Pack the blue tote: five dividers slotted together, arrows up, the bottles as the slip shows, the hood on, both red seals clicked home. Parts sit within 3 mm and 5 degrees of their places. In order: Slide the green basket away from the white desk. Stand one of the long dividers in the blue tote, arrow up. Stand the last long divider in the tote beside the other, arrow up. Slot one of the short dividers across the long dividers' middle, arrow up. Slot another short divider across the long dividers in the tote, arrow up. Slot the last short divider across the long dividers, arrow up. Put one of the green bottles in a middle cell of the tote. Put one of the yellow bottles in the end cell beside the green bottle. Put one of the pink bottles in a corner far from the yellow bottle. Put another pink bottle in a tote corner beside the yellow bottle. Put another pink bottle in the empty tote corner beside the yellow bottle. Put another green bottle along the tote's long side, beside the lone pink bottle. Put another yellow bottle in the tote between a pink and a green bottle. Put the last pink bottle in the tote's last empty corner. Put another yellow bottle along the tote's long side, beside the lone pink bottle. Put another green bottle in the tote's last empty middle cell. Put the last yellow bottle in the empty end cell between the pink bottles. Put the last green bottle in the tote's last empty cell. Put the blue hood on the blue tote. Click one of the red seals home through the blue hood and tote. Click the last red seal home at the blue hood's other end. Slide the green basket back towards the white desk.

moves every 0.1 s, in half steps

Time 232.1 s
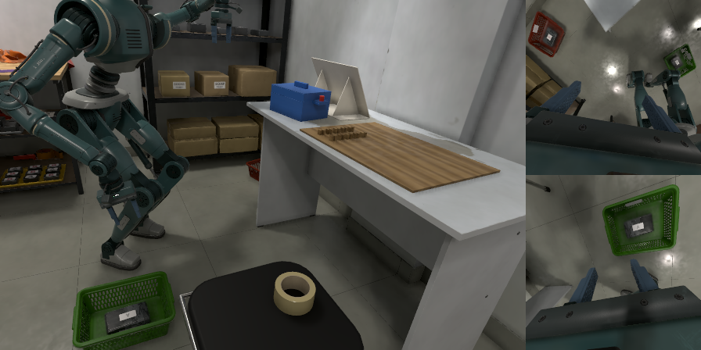C525 R399659480521597509411523461060e327560482 L459524659500600500454500411110e413491715

R500542500e500542500 L500542500e500542500
R500540500e499540498 L500540500e500542500
R500542500e500542500 L500542500e500542500
R499540498e499540498 L500540500e500542500
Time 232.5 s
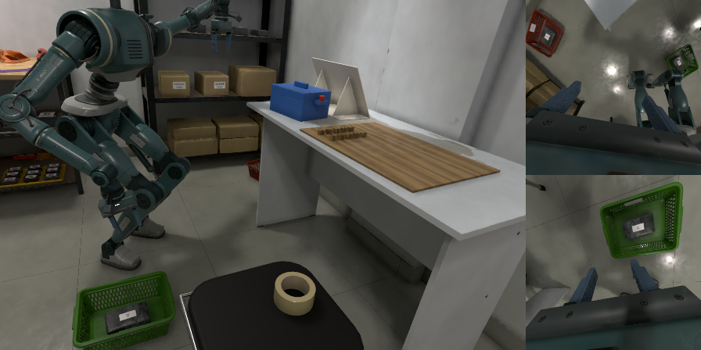C525 R399668480521597509411523461060e327569482 L459533659500600500454500411110e413500714

R500542500e500542500 L500542500e500542500
R500540500e500542500 L501540502e500542500
R500544500e501544502 L500544500e500542500
R500542500e500542500 L500544500e500542500
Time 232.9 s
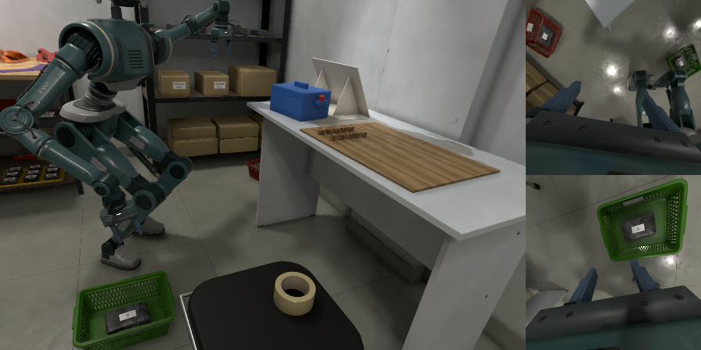C525 R399677480521597509411523461060e327577482 L459542659500600500454500411110e413509714

R500542500e500542500 L500542500e500542500
R500540500e499540498 L500538500e500542500
R500544500e500544500 L500542500e500544500
R500544500e500544500 L500544500e500544500
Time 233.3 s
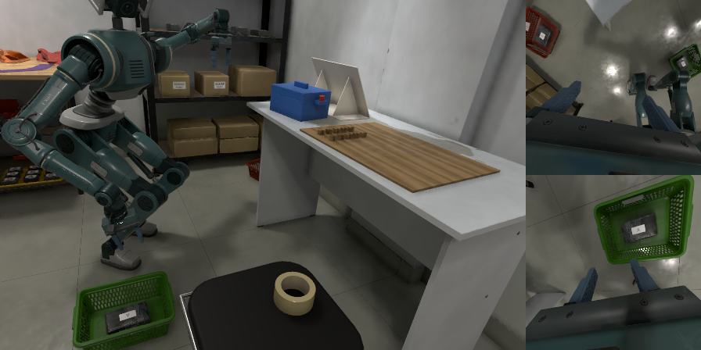C525 R399686480521597509411523461060e327586482 L459551659500600500454500411110e413518714

R500542500e500542500 L500542500e500542500
R500538500e499540498 L500540500e500540500
R500542500e500542500 L500542500e500542500
R500542500e500542500 L500542500e500542500
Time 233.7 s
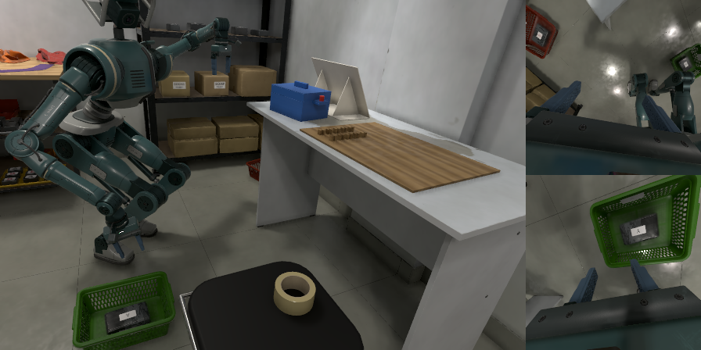C525 R399693480521597509411523461060e327595482 L459558659500600500454500411110e413527714

R500544500e501544502 L500544500e500542500
R500540500e500542500 L500542500e500542500
R500542500e500542500 L500542500e500542500
R500542500e502542499 L500540500e500542500
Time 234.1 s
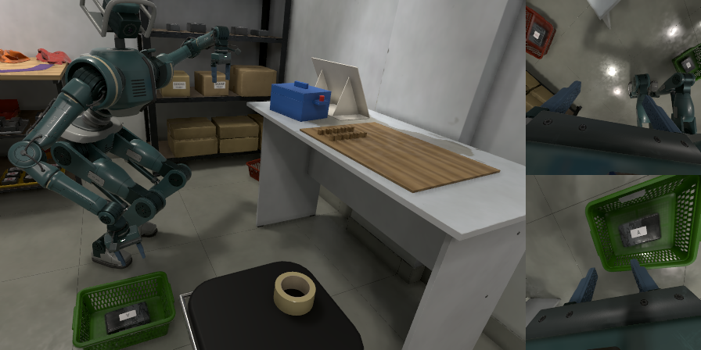C525 R399703480521597509411523461060e327604482 L459569659500600500454500411110e413536714

R500542500e500542500 L500542500e500542500
R500540500e499542498 L500540500e500542500
R500544500e500544500 L500544500e500544500
R500544500e500544500 L500544500e500544500
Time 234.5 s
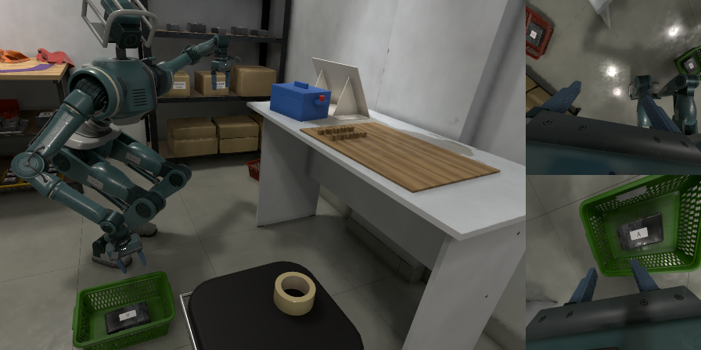C525 R399711480521597509411523461060e327613482 L459576659500600500454500411110e413545714

R500544500e500544500 L500544500e500544500
R500544500e500544500 L500544500e500544500
R500544500e500544500 L500544500e500544500
R500540500e499542498 L500540500e500542500
